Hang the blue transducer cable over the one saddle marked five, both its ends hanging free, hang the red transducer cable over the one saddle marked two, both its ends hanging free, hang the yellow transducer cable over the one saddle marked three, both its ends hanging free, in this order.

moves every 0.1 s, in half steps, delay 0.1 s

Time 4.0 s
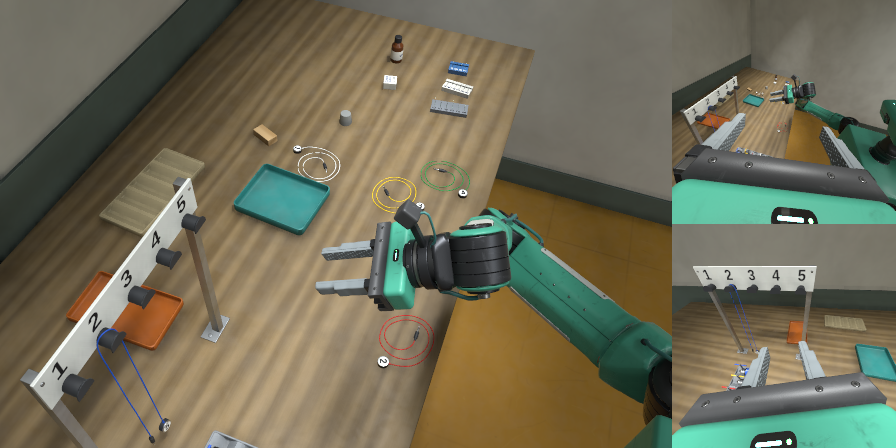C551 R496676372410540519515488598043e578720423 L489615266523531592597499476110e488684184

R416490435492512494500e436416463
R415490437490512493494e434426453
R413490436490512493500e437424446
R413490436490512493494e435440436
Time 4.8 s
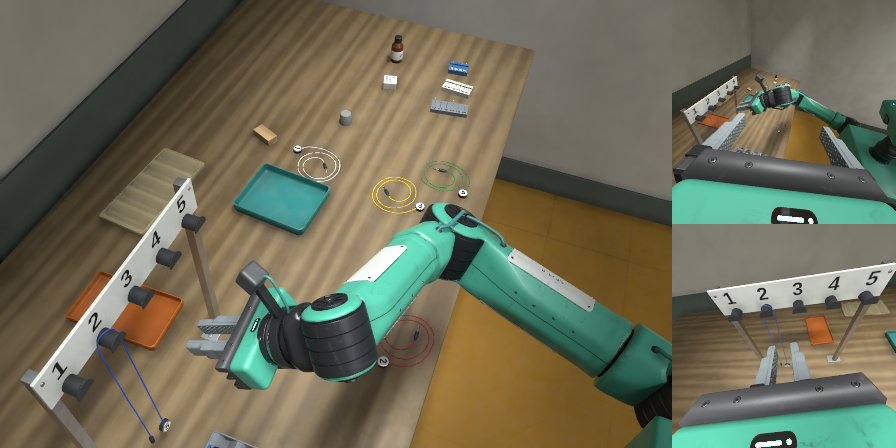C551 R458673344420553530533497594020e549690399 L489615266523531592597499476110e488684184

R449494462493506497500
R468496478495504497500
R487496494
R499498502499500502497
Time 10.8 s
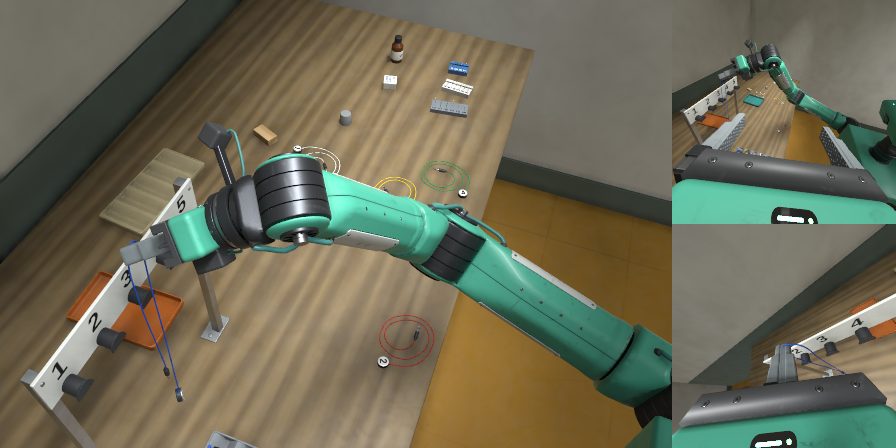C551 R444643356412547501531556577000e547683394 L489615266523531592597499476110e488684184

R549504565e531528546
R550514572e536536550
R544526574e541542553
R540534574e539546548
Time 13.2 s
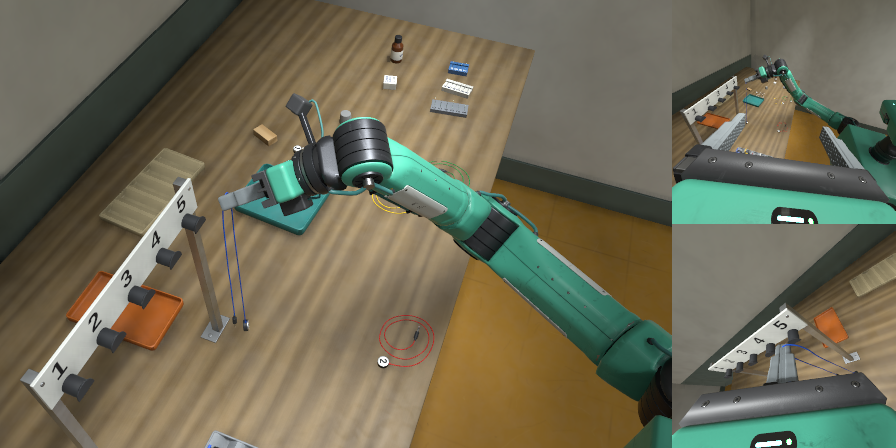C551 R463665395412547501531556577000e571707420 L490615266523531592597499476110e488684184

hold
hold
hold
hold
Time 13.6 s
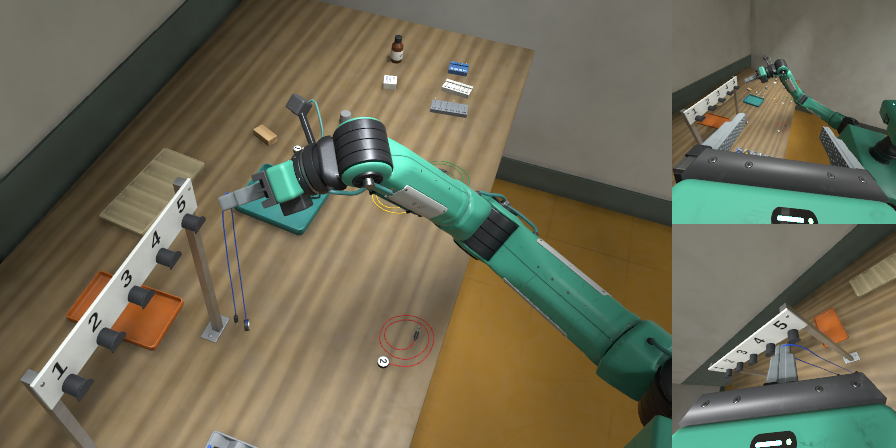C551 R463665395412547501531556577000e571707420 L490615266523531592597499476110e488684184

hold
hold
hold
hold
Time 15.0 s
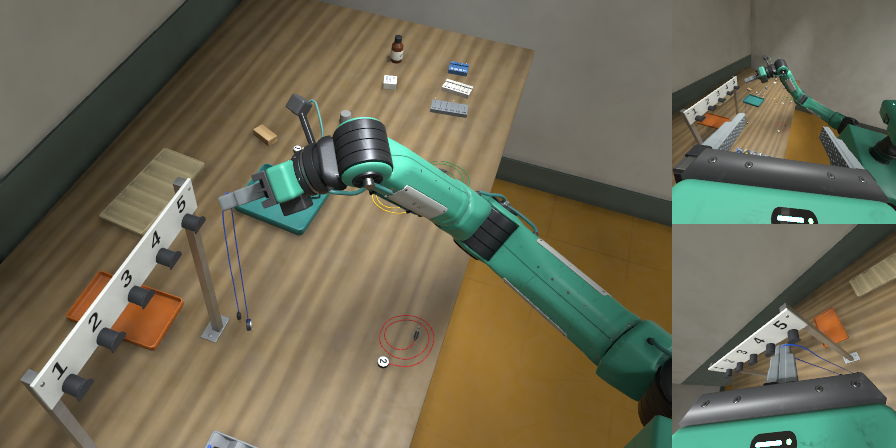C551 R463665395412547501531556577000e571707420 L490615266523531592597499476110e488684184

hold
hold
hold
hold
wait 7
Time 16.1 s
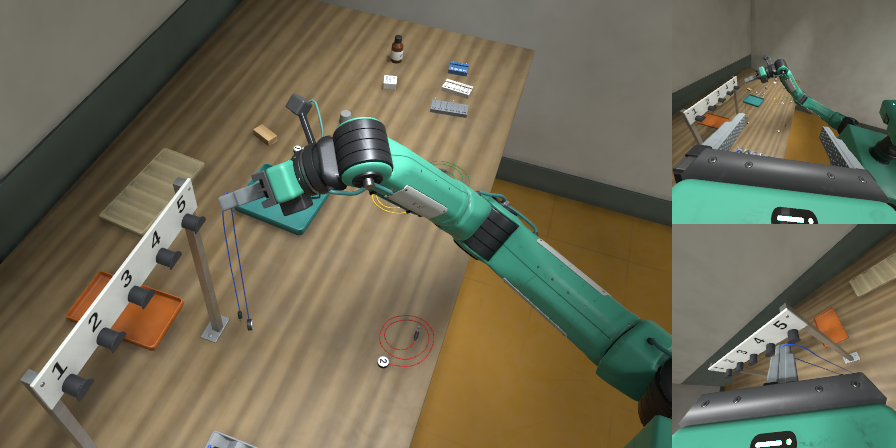C551 R463665395412547501531556577000e571707420 L490615266523531592597499476110e488684184

R489504504501500503500
R478510509
R477510511
R480506508
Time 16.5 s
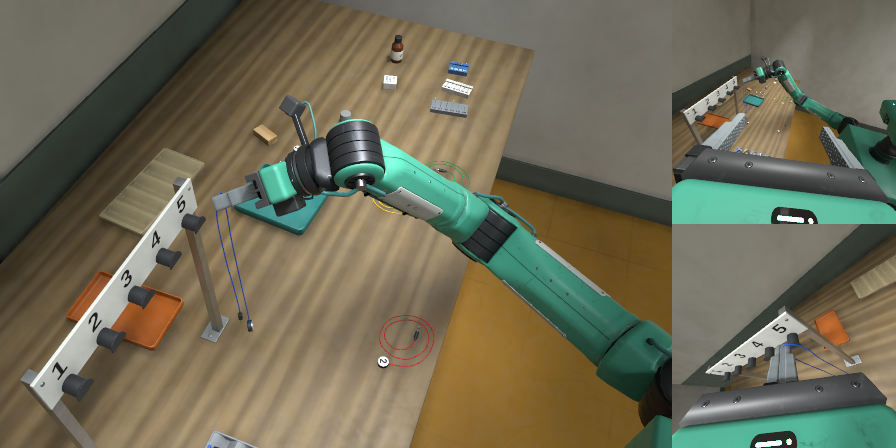C551 R460667396411546501530556577000e570708420 L490615266523531592597499476110e488684184

R482504505
R481504502
R476502504
R471502504
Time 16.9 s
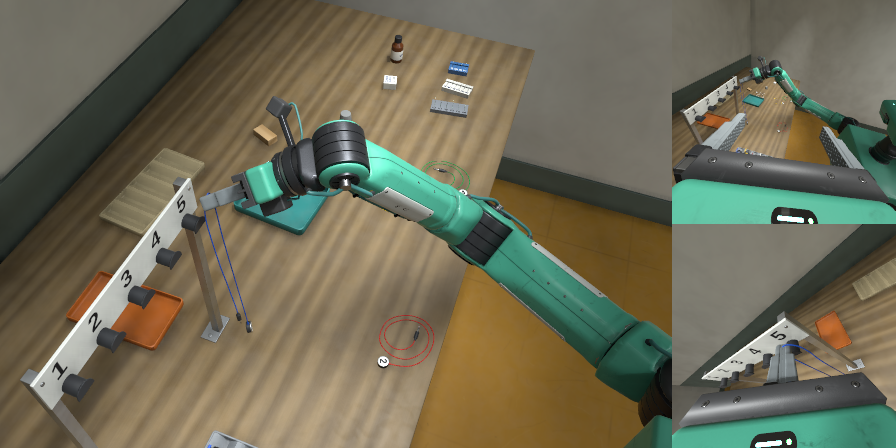C551 R455668397411546501530556577000e568708418 L490615266523531592597499476110e488684184

R474502499502500501500
R478500494505500498500
R485498489511500496500
R491498482516500494500
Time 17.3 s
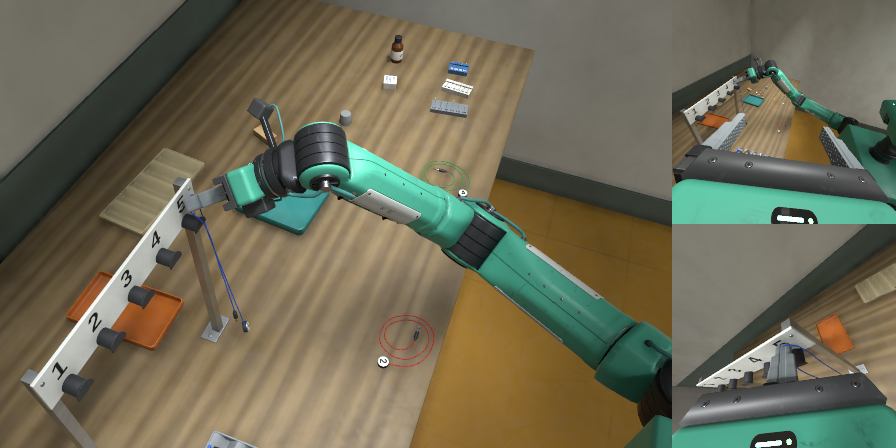C551 R450669397412547502530554578000e565707416 L489615266523531592597499476110e488684184

R492500479521500492500
R493500477524500492500
R493500477527500491500
R494500480529500490500
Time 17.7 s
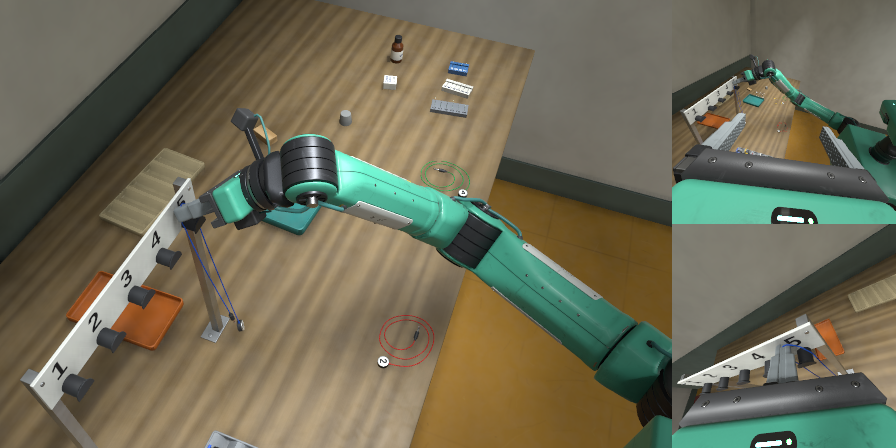C551 R447669392415551510533538586000e561702413 L490615266523531592597499476110e488684184

R497504483533500487500
R500514487533500487500
R503528490533500487500
R502540496530500488500
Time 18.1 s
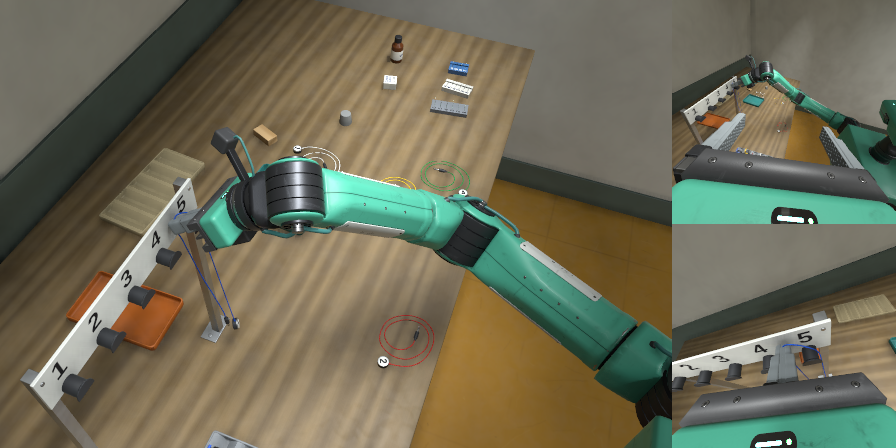C551 R446672389420555523536514592000e558697410 L490615266523531592597499476110e488684184

R501546498520500492500
R502546501508500497500
R503538504503500499500
R502528505
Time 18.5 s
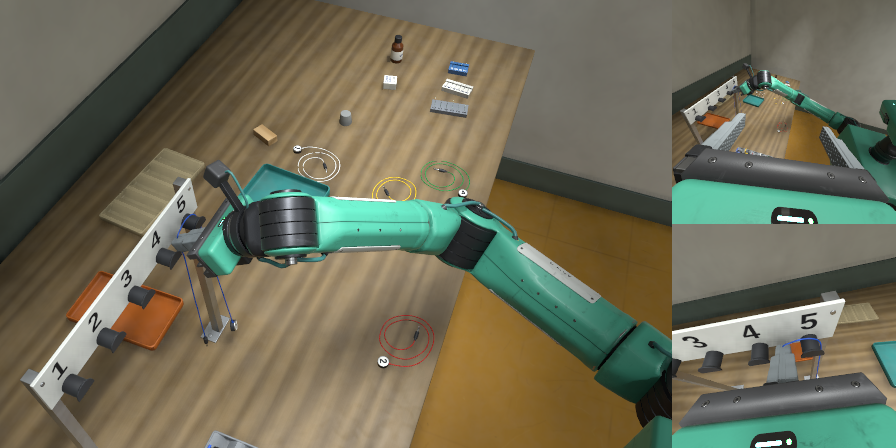C551 R446682389422556530536500593000e559699410 L489615266523531592597499476110e488684184

R503516508
R505512513
hold
hold
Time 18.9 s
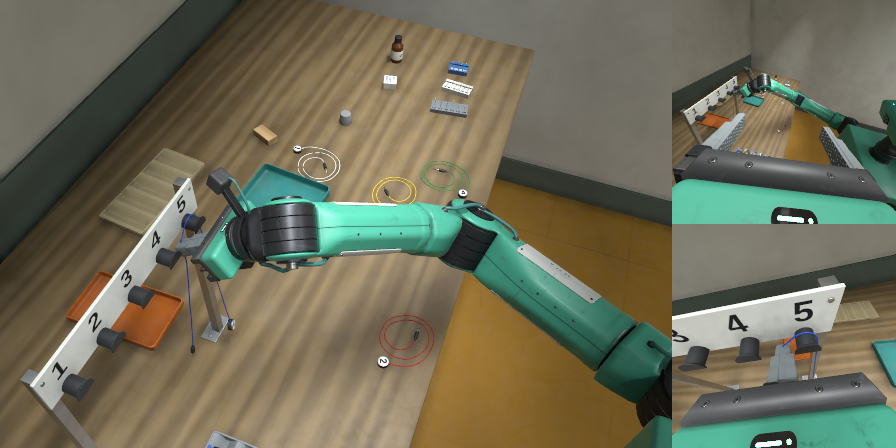C551 R446685391423556530536500593000e560702412 L490615266523531592597499476110e488684184

hold
hold
hold
hold
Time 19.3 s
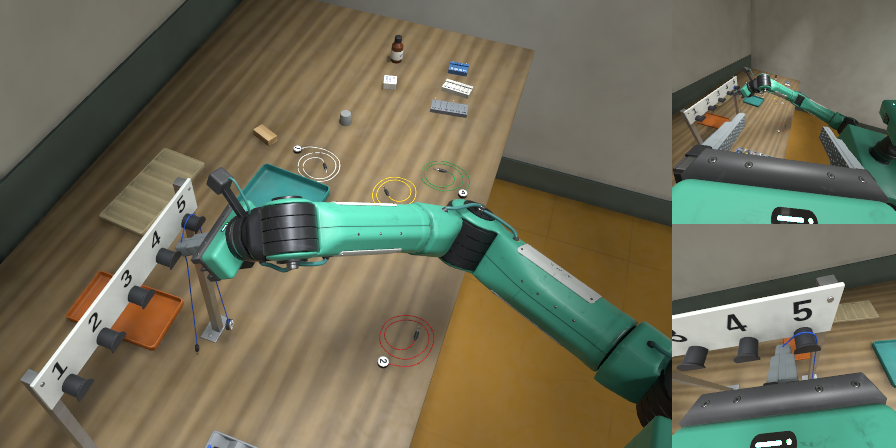C551 R446685391423556530536500593000e560702412 L489615266523531592597499476110e488684184

hold
hold
R503500504500500500514
hold
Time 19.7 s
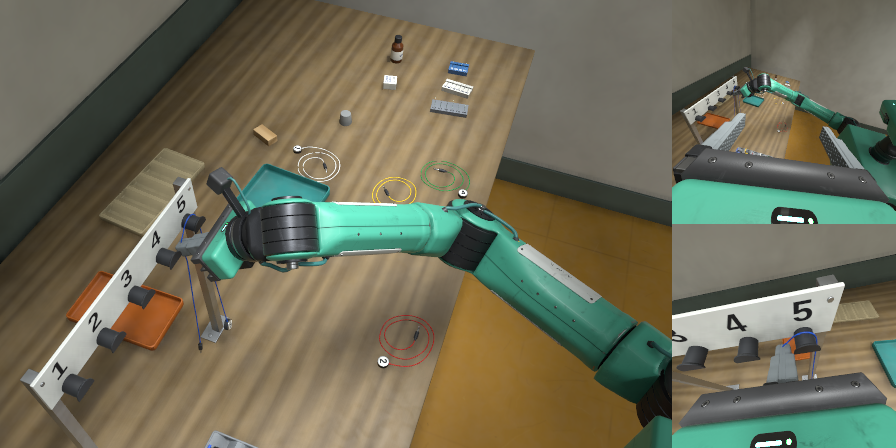C551 R446685391423556530536500593000e560702412 L489615266523531592597499476110e488684184

R505500509500502500500
R506500512499502502500
hold
hold
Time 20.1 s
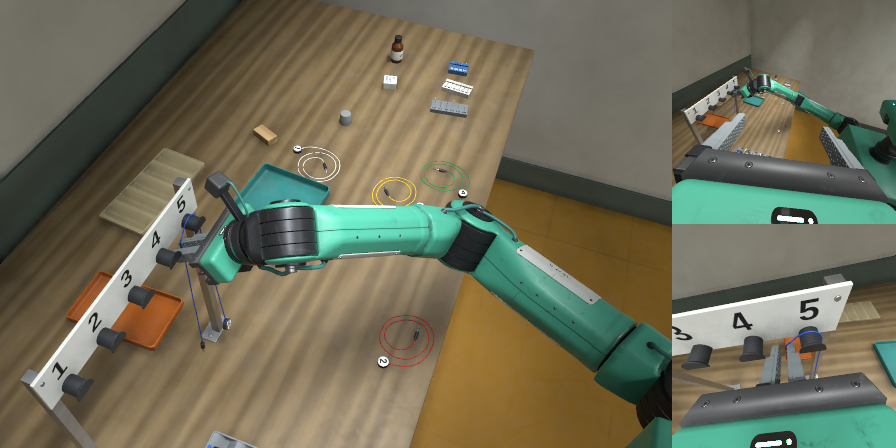C551 R445685389422555530535499594011e560702412 L489615266523531592597499476110e488684184

hold
hold
hold
hold
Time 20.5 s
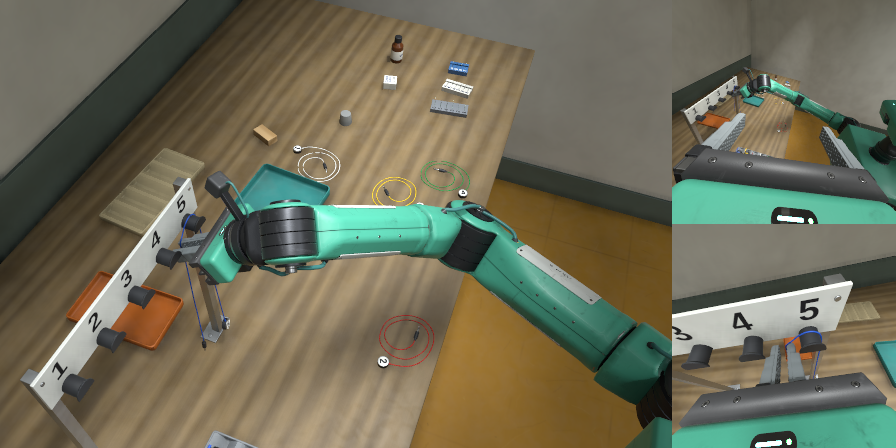C551 R445685389422555530535499594011e560702412 L489615266523531592597499476110e488684184

hold
hold
hold
hold
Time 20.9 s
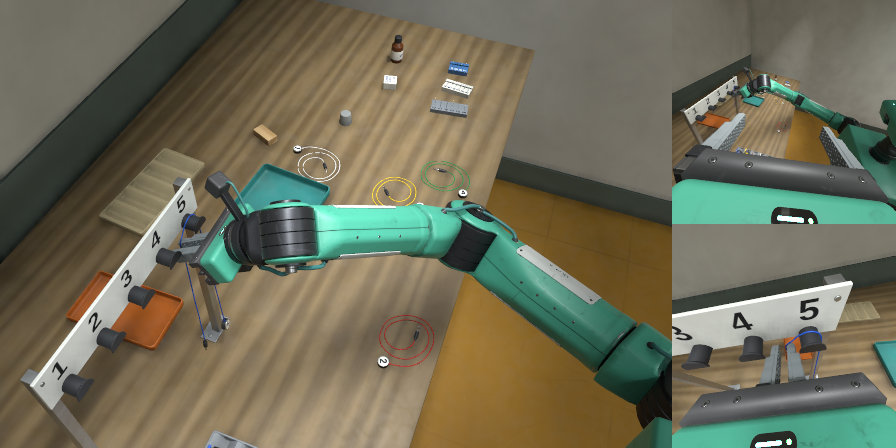C551 R445685389422555530535499594011e560702412 L489615266523531592597499476110e488684184

hold
R515506510
R527510504
R551510500
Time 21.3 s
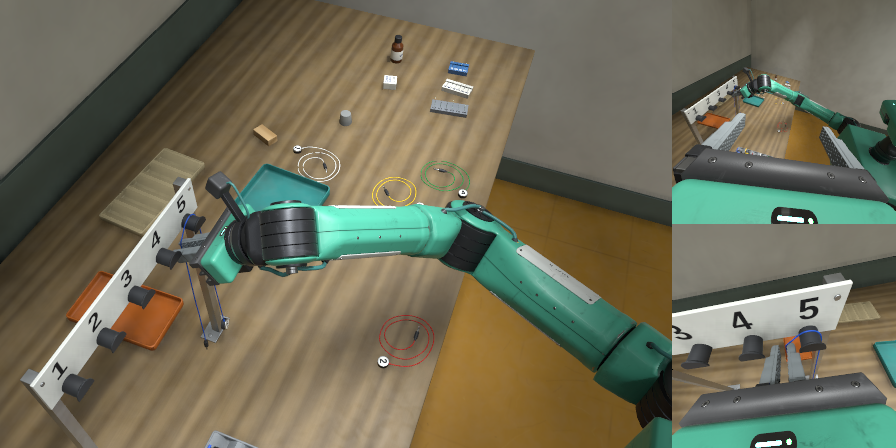C551 R446686390423556530536499593014e560702412 L489615266523531592597499476110e488684184

R565498489
R580496476501500498500
R594500470500500496500
R600518477496498489500
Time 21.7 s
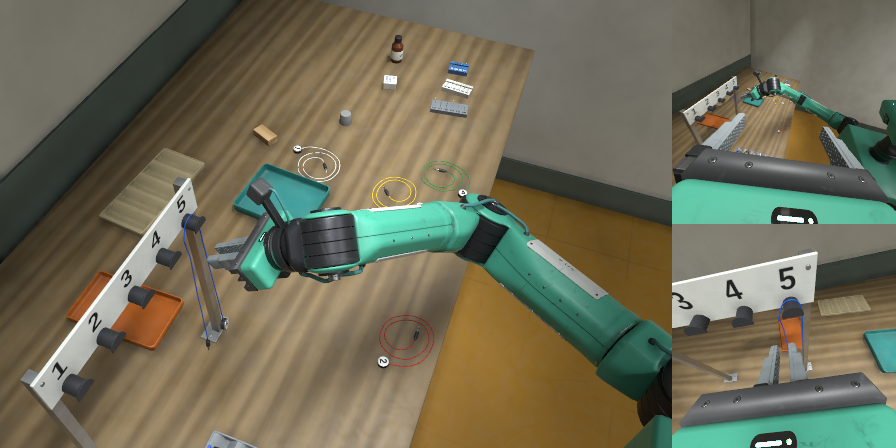C551 R461687387423556530536499593014e567704417 L490615266523531592597499476110e488684184

R601536488495498482500
R599552496493498477500
R598560498493498472497
R598562500491498472500
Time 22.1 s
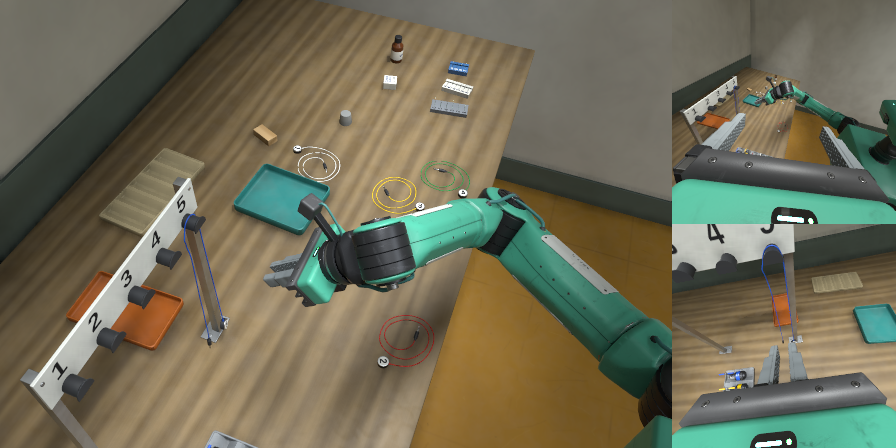C551 R482695384430566527535499594014e576707424 L490615266523531592597499476110e488684184

R598564500491498472500
R598564500494498471500e563494530
R598562500494498471500e568484530
R598560500491498472500e571482527
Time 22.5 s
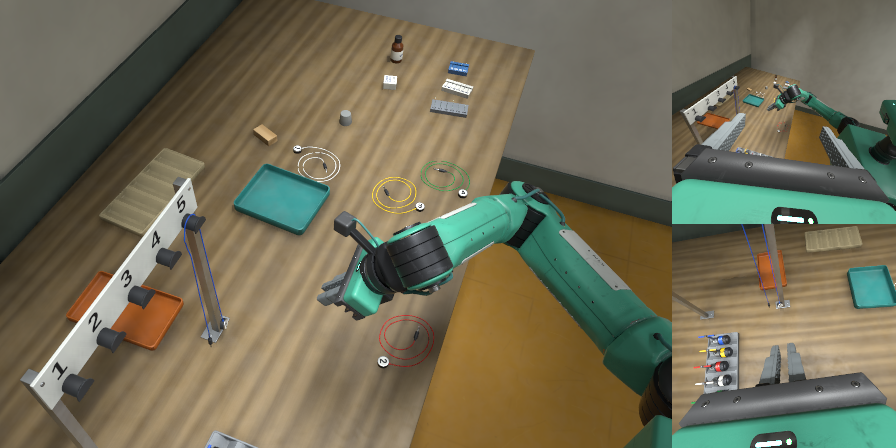C551 R502709384444580523533496594011e588710430 L489615267523531592597499476110e488684184

R598562498491496472503e569490522
R598562500491498472500
R598562500491498472496
R593566500492498470500
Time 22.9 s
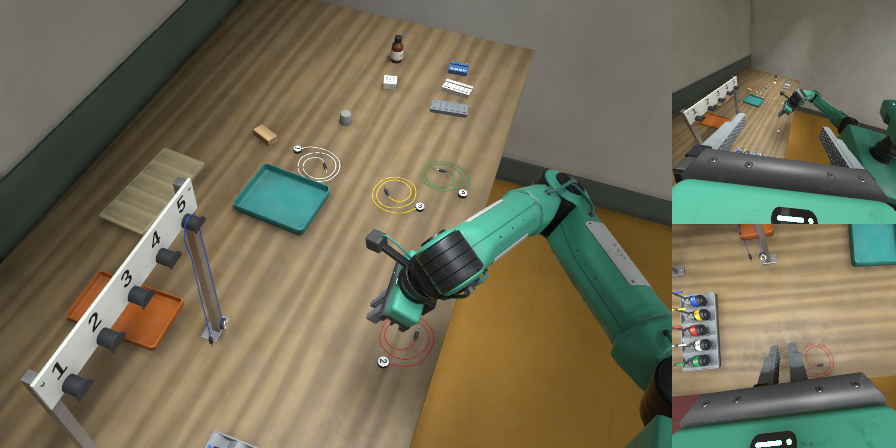C551 R522722384461590517531496595013e604708435 L490615266523531592597499476110e488684184

R585572503491496469500
R562586505487498467500
R535594510487498467500
R506594512486500469500
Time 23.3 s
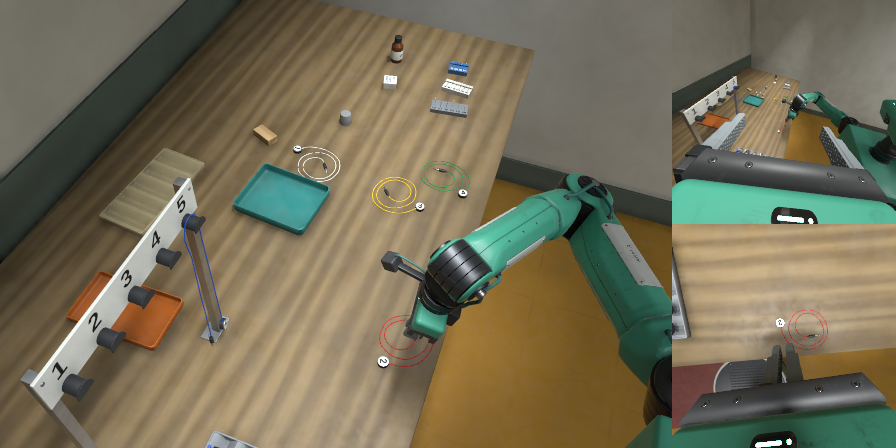C551 R537736385478597511529496596007e616712437 L490615266523531592597499476110e488684184

R488584512487500476500
R483562507491500482500
R488540506494500488500
R496518503
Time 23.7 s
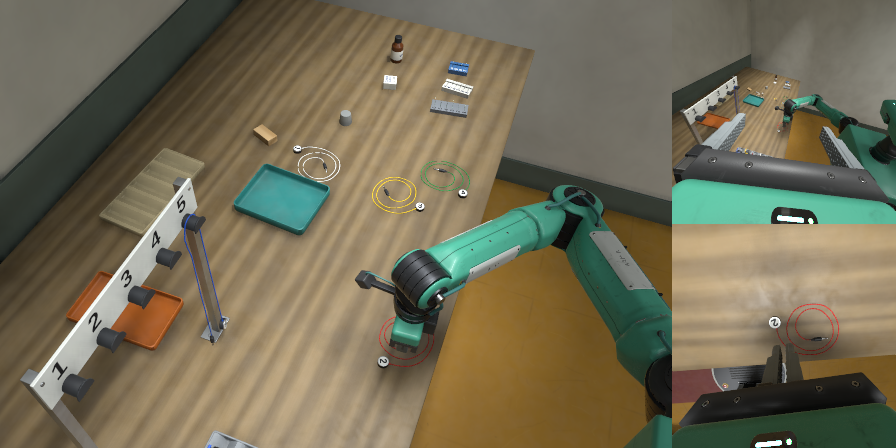C551 R535755388498600501528499596007e615718435 L489615267523531592597499476110e488684184

R500504500498500499500
hold
hold
hold
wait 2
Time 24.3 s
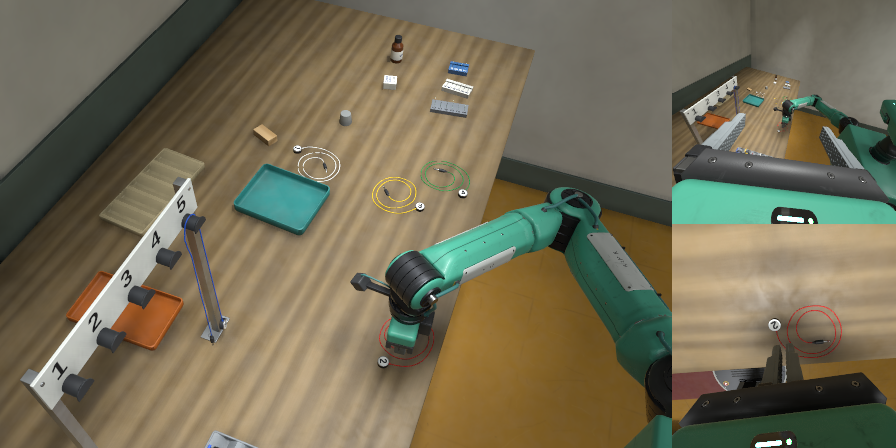C551 R535757388500600500528500596007e614719435 L490615267523531592597499476110e488684184

R501498498
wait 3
R504512502500496500500
R505526504500494500500
R505540507500492500500e511506501
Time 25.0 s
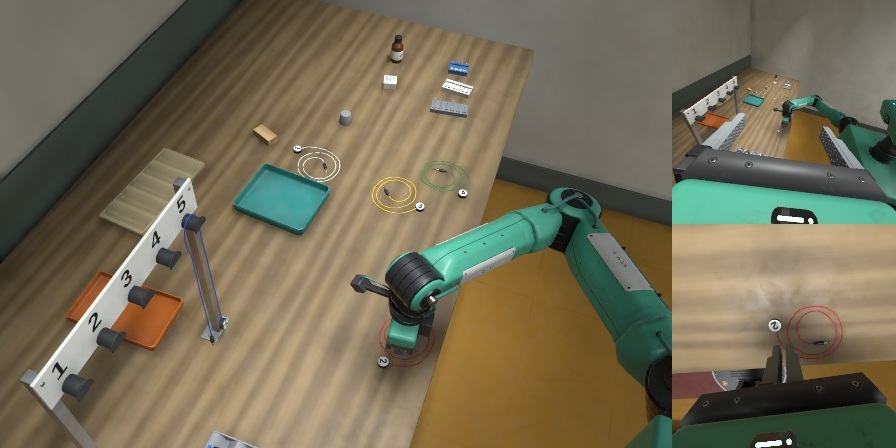C551 R535759388500600500526500597007e614720435 L490615266523531592597499476110e488684184

R505546509501490498500e511508501
R504538506e507510499
R504528502502496501500e504506500
R503522499e503508499
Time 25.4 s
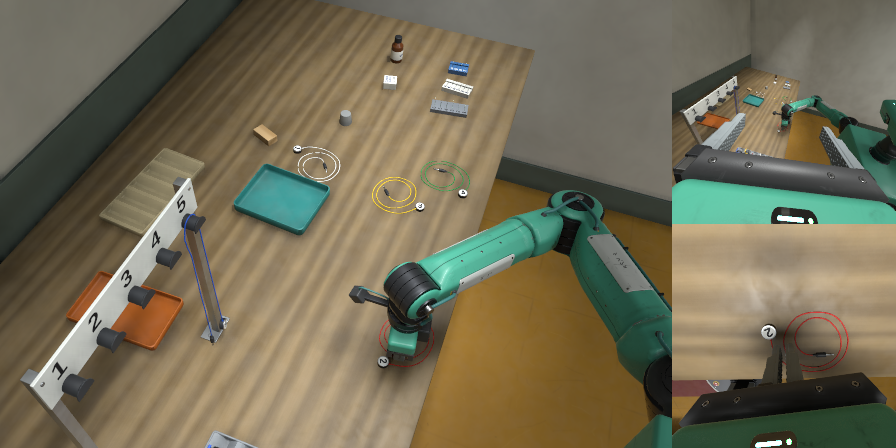C551 R535767390500600500521500598007e616721435 L490615267523531592597499476110e488684184

R502516501
R500508500
hold
hold
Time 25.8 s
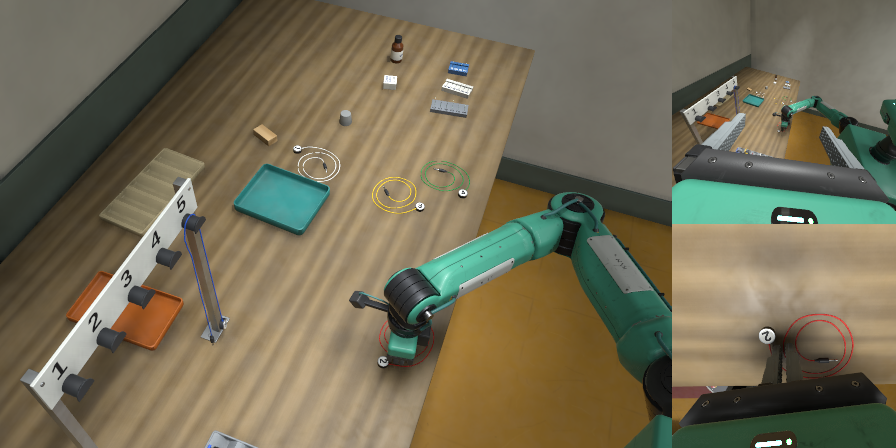C551 R535770390500600501520499598007e617722435 L490615267523531592597499476110e488684184

R503498499
hold
R503500499
R500504500
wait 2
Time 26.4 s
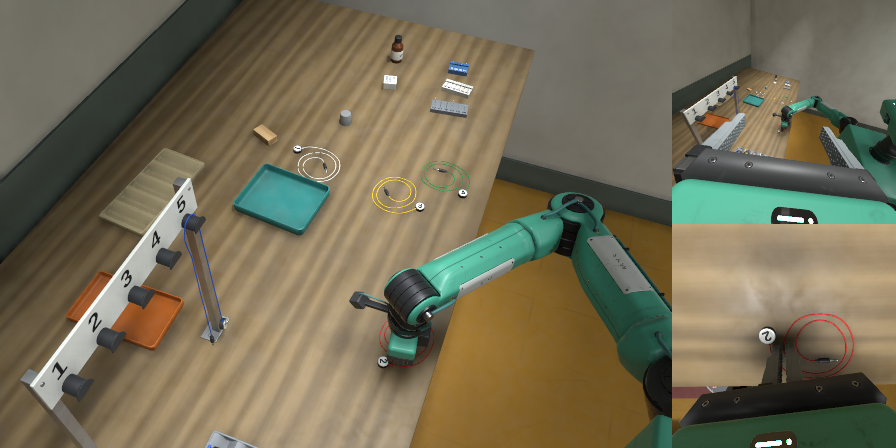C551 R536771390500600501520499598007e617722435 L490614266523531592597499476110e488684184

hold
R502502501500500500493
hold
hold
hold
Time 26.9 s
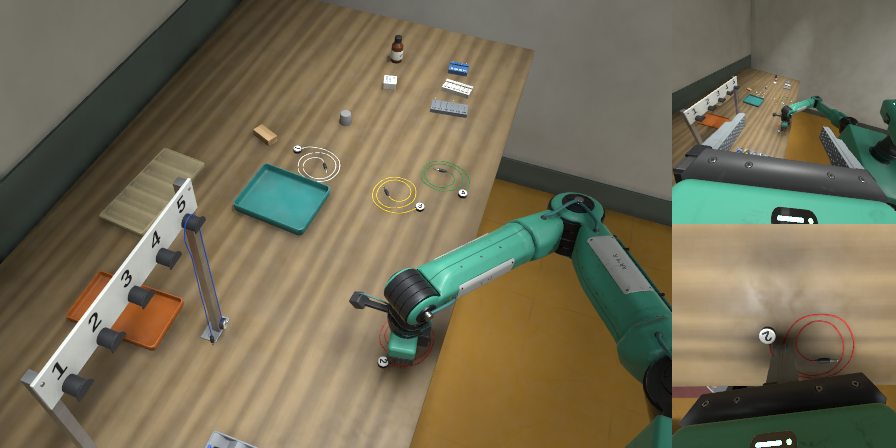C551 R536771390500600500520500598000e617722435 L490615266523531592597499476110e488684184

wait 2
R502492501
R500480500500502500500
R496466498500506504500
R492456498499508506500
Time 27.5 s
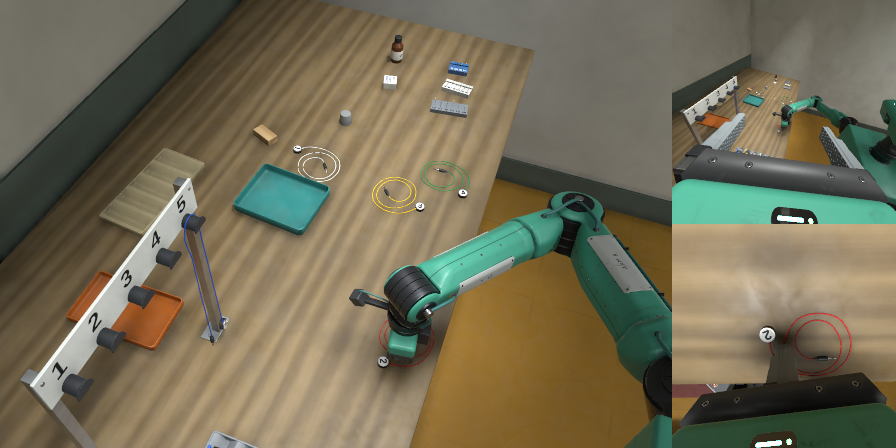C551 R535768390500600500521500598000e617722435 L490615267523531592597499476110e488684184

R487452500500512509500
R483450499500514509500
R481442498501514512500
R480430499501516512500
